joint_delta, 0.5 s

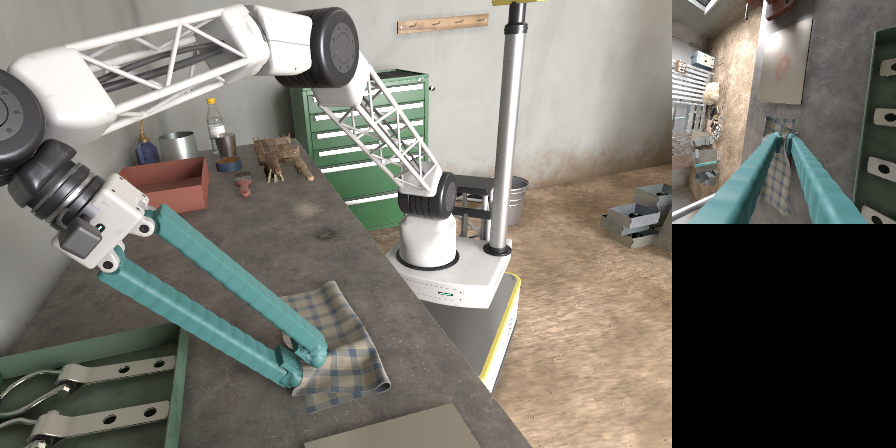R joints 1 46 52 25 109 -45, 935 141 838, -44 41 -80, 58 -55 -60, 12. Torso joints 111. Camera 1267 435 1220, -76 -50 -41, -51 85 -8

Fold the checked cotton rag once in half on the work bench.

R494509483506505510500
